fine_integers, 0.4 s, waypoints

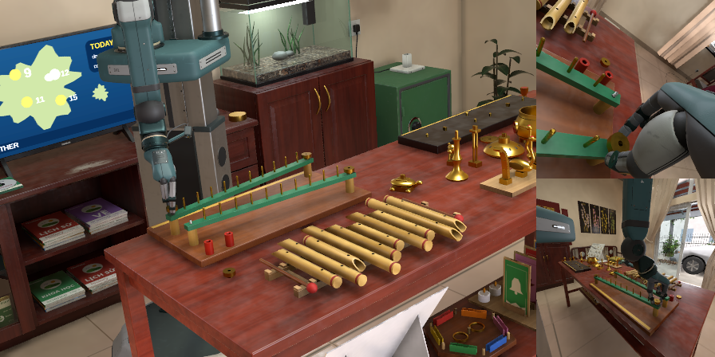R 439 239 875, 0 0 -100, 86 50 0, 11, tips 15 29 125, 15 66 125, 6 45 63. Base. Camera 1891 1069 1551, -87 -34 -36, -33 94 -10
43906,23910,87479,15632,27234,38,1143,1484,2895,12451,1529,6626,12535,620,4450,6304,0,0,0

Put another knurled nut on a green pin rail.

43836,23842,87419,15631,27236,38,1788,1287,2478,12453,1805,7160,12556,620,4450,6561,-5,0,2
